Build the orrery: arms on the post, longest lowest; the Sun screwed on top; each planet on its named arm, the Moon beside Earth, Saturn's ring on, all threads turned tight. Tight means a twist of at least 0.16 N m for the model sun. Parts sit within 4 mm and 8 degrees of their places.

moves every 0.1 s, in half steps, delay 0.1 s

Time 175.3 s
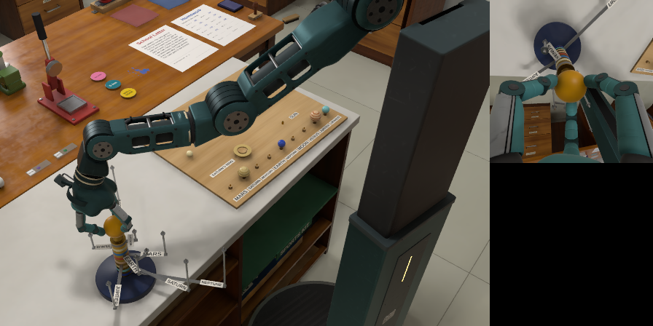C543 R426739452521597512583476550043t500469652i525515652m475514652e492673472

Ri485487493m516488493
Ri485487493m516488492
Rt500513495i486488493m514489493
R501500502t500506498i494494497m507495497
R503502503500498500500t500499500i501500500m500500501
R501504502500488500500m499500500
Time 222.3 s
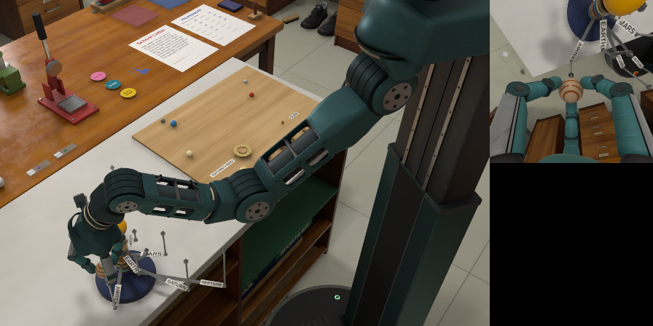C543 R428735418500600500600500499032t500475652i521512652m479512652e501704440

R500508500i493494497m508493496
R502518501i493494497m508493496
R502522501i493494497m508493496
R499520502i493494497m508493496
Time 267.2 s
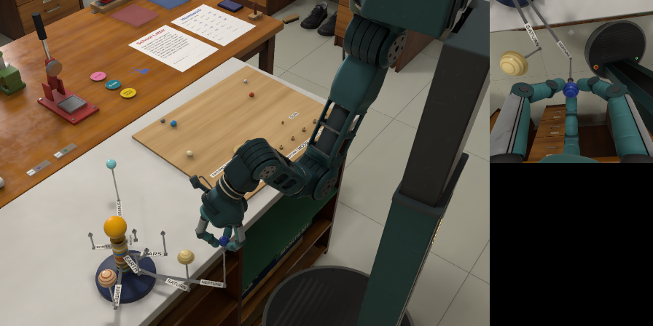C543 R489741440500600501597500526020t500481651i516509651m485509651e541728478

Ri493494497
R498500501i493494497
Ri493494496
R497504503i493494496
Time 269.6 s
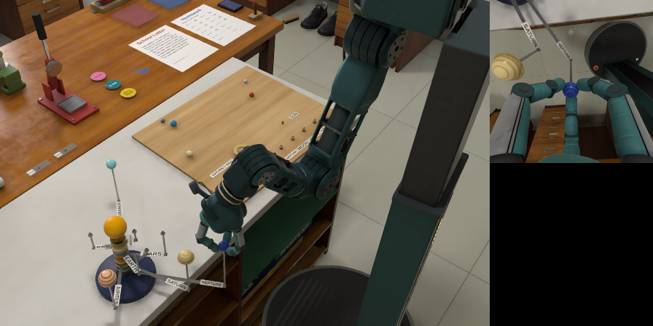C543 R488745441501600500596499526020t500481652i516509651m485509651e542729480

Rt500503499i497497499m503498499
Rt500501499i499499499m501499499
Rt500499500i501500500m500500499
Rt500499500m499500500
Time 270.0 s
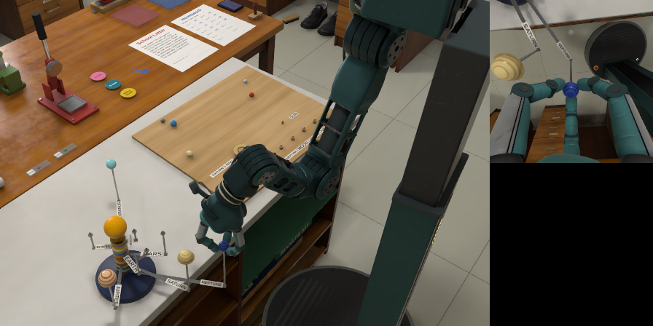C543 R488745441501600500596499526021t500480652i516509652m484509652e542729480

Rt500498500i501501500m498501500
Rt500498500i502501500m498501500
hold
Ri502501500m497502500
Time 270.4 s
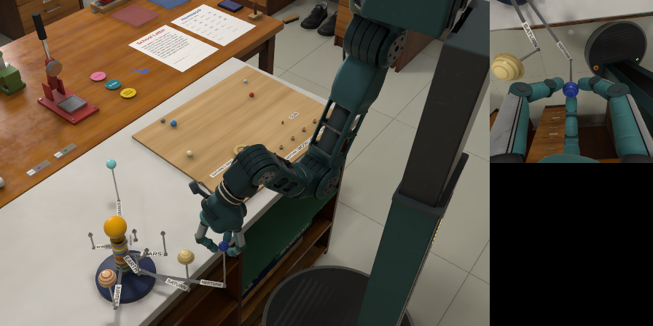C543 R488745441501600500596499526025t500478652i518510652m483510652e542729480

Rt500499500i502501500
Rm498501501
Rt500499501i502501501m499501501
hold
hold
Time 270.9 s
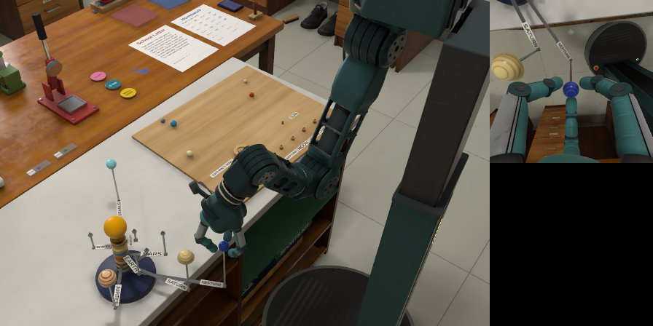C543 R488745441501600500597499526031t500476652i520512652m479512652e542729480

R500478500
R501458502
R500450500
R500452500
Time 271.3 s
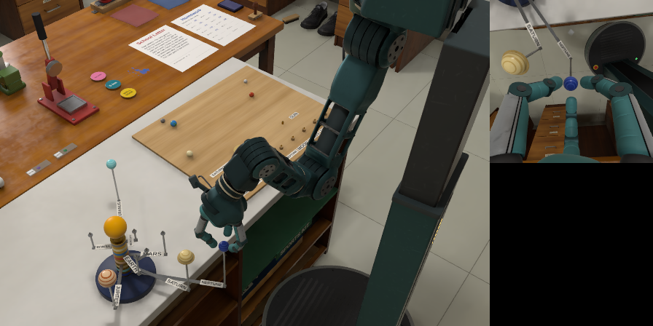C543 R489739441500600500596500526032t500476653i521512653m479512653e540728478

R500470500
hold
hold
hold
Rt500497501i503502501m497502501
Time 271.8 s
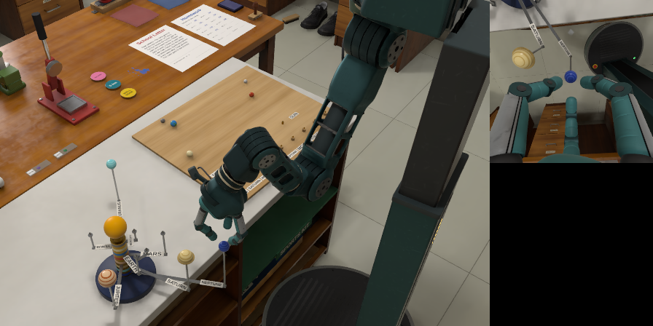C543 R489734441500600500596499526032t500476653i521512653m479512653e537726475

Rt500482504i515509504m485509504
Rt500461504i533519504m466519504
Rt500451500i544525500m456525500
Rt500459496i537522496m463522496
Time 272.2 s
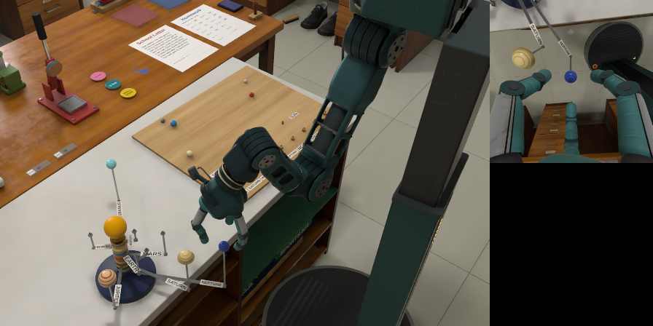C543 R488734441501600500596499526084t500448658i543525658m457525658e537726475

R502498499t500477495
Rt500490497
R500500500
hold
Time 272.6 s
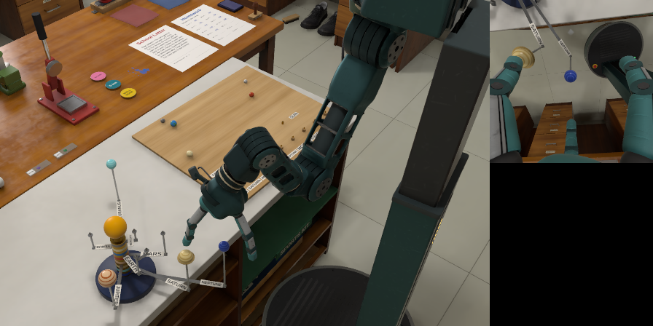C543 R489734441501600500596499526148t500416653i572542653m428542653e537725475

R500500504t500506500i498499499m502499499
R492500520500506500500t500515500i493496500m507496500
R485500542500510500500t500512500i491495500m509495500
R474498569499516503500t500509500i490495500m510494500
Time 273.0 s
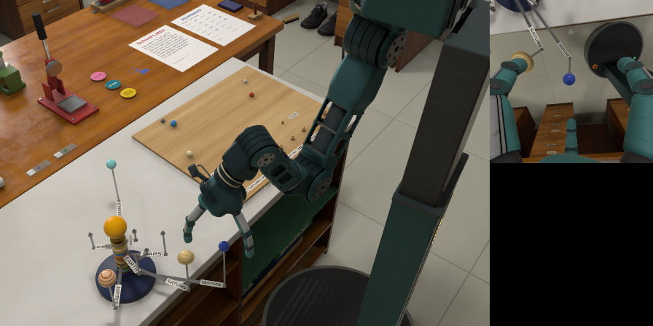C543 R488734443501600500597499524137t500426653i567539653m433539653e537726476

R467498591499522503500t500505499i491495499m509495499
R463500601500526500500t500504499i491495499m509495499
R460500604500528500500t500504500i491495500m509495500
R455500604501528502500t500506500i489494500m511494500
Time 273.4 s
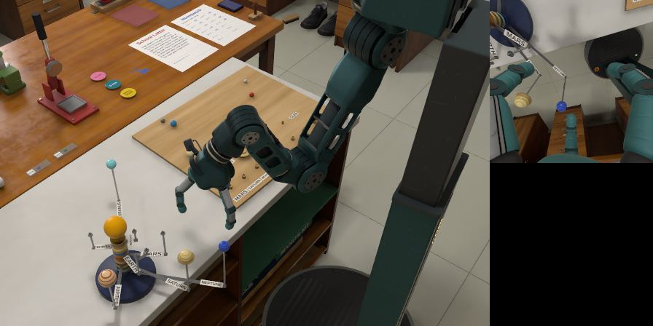C543 R480734463500600499600500507114t500433652i556532652m444532652e535727484

R454500602501528502500t500508500i489494500m511494500
R452500601501526502500t500508500i490494500m510494500
R451498599503526501500t500508500i490494498m510494498
R451500599503524501500t500508500i490494494m510494494
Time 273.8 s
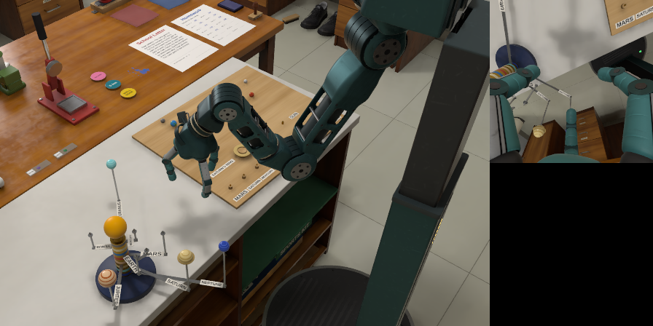C543 R470734485499600499599501486089t500442652i543525652m457525652e530727493

R451500599501524502500t500508500i490494490m510494490
R452500601501524502500t500509500i489494486m511494486
R452500601501522502500t500512494i490494490m510494490
R453498603501520502500t500512490i490495494m509495494
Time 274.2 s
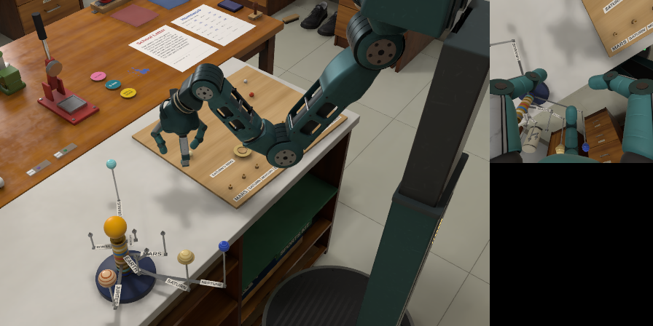C543 R460734507499600500595501469059t500453652i529517640m471517640e524724502

R454498602501520502500t500511487i491495498m509495498
R457500603503520501500t500512489i495497499m505497499
R459500603503518501500t500510494i497498500m504498500
R461500604501518502500t500507497
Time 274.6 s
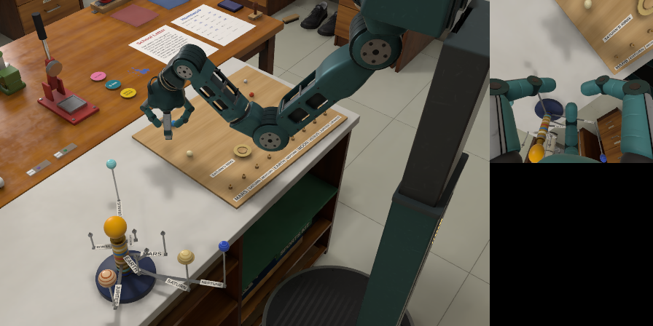C543 R450734529498600500589502455035t500470638i520512636m480512636e517720511

R464498605501518502500t500505499
R469498607501516502500t500504500
R472500608503516503500t500504500
R474500608503516503500
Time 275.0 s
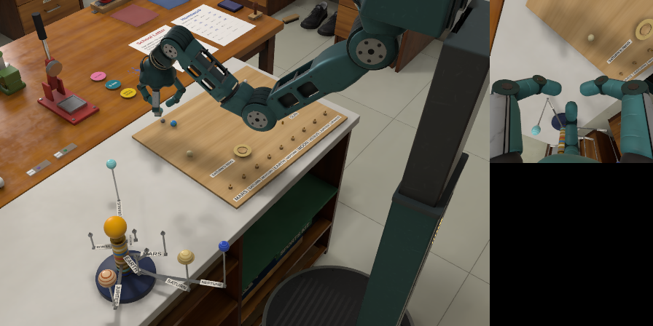C543 R442734553498600500583502444029t500476636i519511636m481511636e511713523

R475498607501516502500t500501500
R478498608501514502500
R481500609501514502500
R484500606503512501500
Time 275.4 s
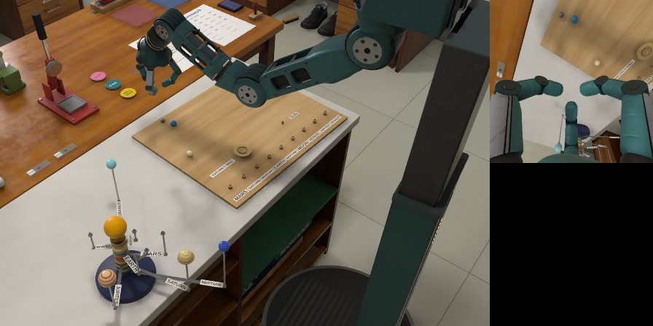C543 R437734576498600501576502435028t500478636i519511636m481511636e507703534

R487500598503512501500
R491500586503510501500
R493498573501508502500
R495498557501506502500
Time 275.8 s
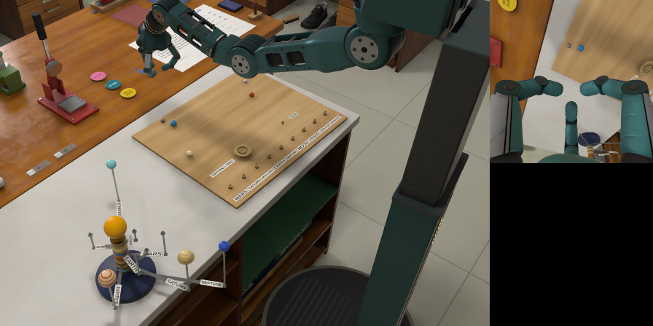C543 R435734597498600501570502429028t500478636i519511636m481511636e503689546

R497500544503506501500
R498500524
hold
hold
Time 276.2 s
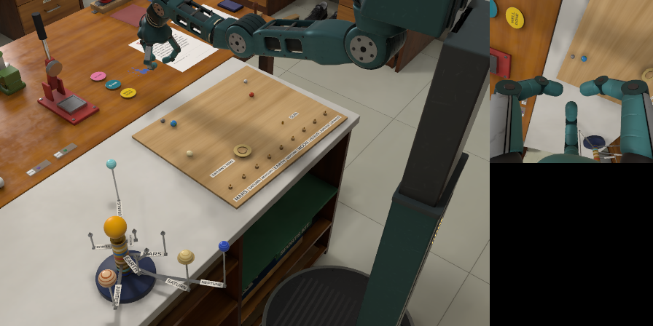C543 R435734605497600502568503426028t500478636i519511636m481511636e502678552

hold
hold
R500504500
R500510500e500510500
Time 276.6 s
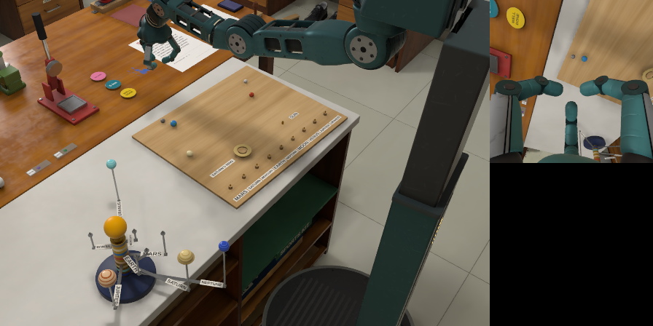C543 R435734604497600502568504427028t500478636i519511636m481511636e502678552

R500520500e501522502
R500532500e501534502
R500540500e500540500
R500550500e500542500
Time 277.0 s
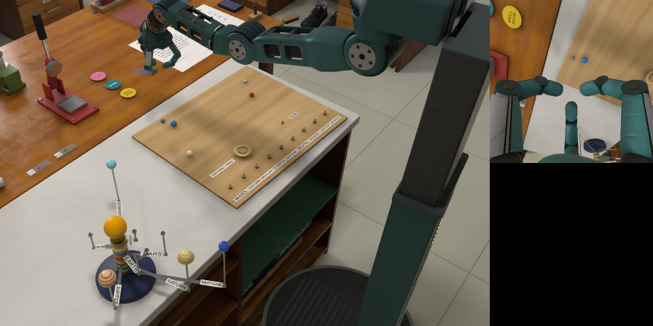C543 R435739604497600502568503427028t500478636i519511636m481511636e502682552

R500552500e500540500
R500546500e500538500
R498536501e500540500
R500540500e500544500
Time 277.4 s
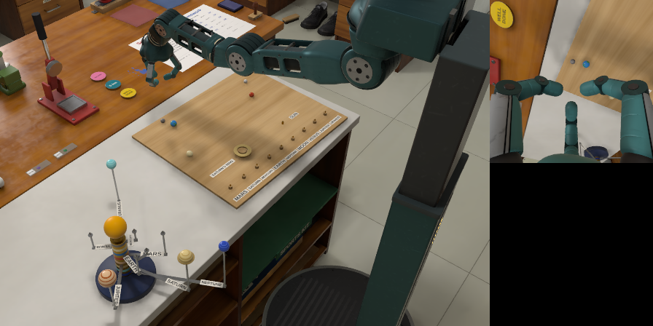C543 R435750605497600502568503427028t500478636i519511636m481511636e502691552

R500542500e500544500
R500544500e500544500
R500542500e500544500
R500542500e500542500
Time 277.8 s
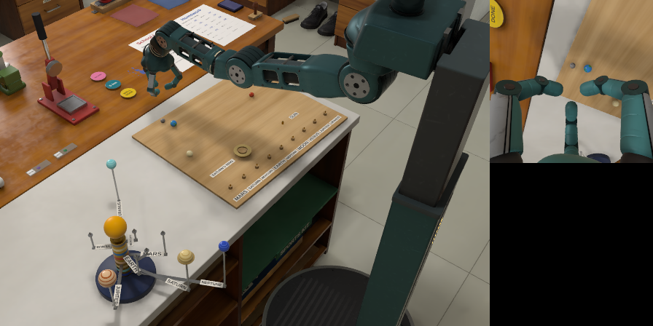C543 R435759605497600502568503427028t500478636i519511636m481511636e502701552

R500542500e500542500
R500542500e500542500
R500540500e500542500
R500542500e500542500
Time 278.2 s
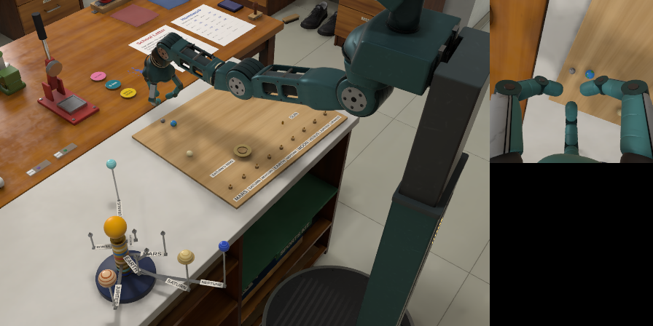C543 R435768605497600502568503427028t500478636i519511636m481511636e502710552

R500542500e500542500
R500540500e500542500
R500540500e500542500
R500540500e500542500
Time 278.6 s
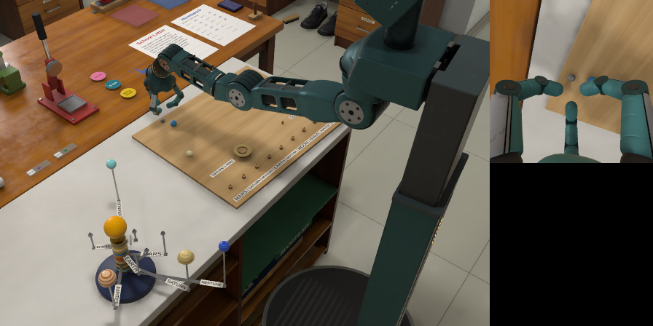C543 R435777605497600502568504427028t500478636i519511636m481511636e502719552

R500534500e500542500
R500522500e500536500
R500510500
hold
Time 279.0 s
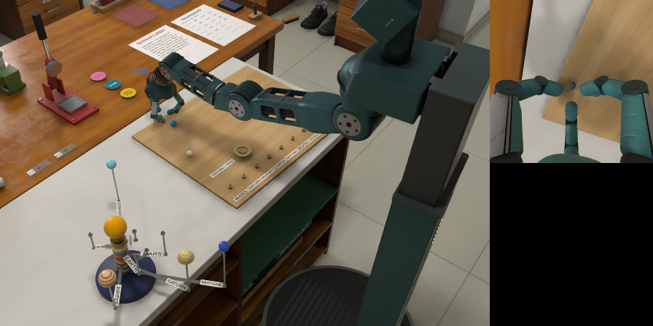C543 R435784605497600502568503427028t500478636i519511636m481511636e502728552

hold
hold
R499514498
R499526496
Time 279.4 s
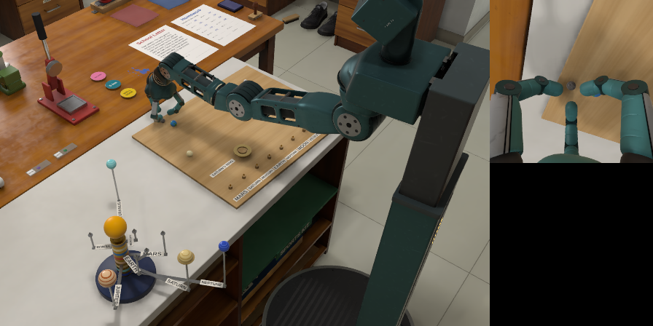C543 R435784605497600502568504427028t500478636i519511636m481511636e502728552

R499530496
R499528496
R499522498
R500516500
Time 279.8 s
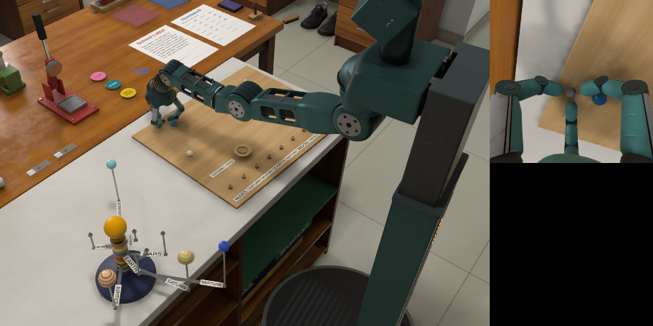C543 R434790604497600502568503427028t500478636i519511636m481511636e501728551

hold
hold
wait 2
Rt500505500i496498500m504498500
hold
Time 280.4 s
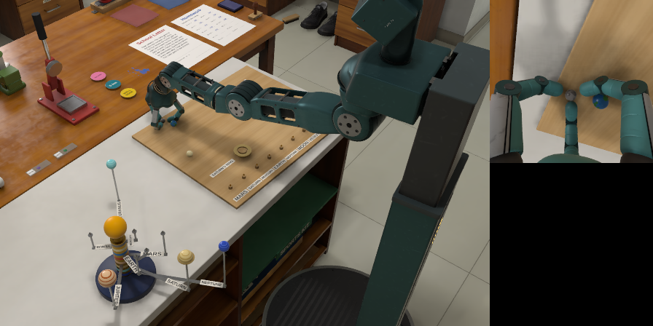C543 R434791604497600502568504427027t500478636i519511636m481511636e501727551

Ri496498500m504498500
Rt500504500i496498500m504498500
Ri496498500m504498500
Rt500504500i496498500m504498500
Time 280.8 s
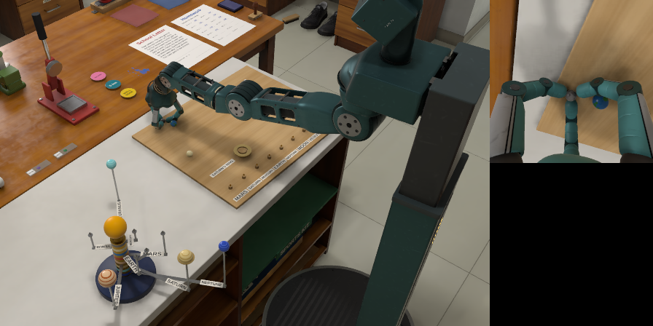C543 R434791604497600502568504427016t500484636i514508636m486508636e501727551

Rt500501500i499499500m500500501
Rt500501499i498499499m502499499
Rt500502498i496498497m504498497
hold
Rt500503498m505497497
Ri496498498m504498498
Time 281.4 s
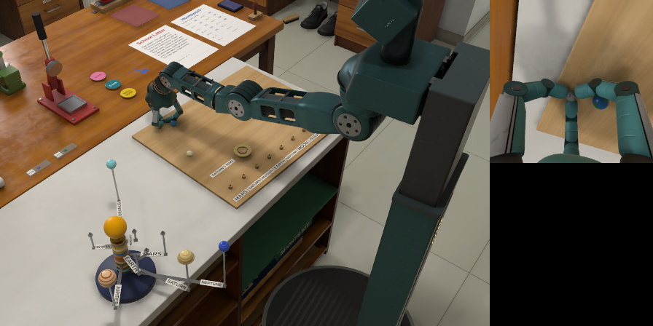C543 R434791604497600502568503427012t500486636i512507636m488507636e501727551

hold
hold
R500488500
R500474500
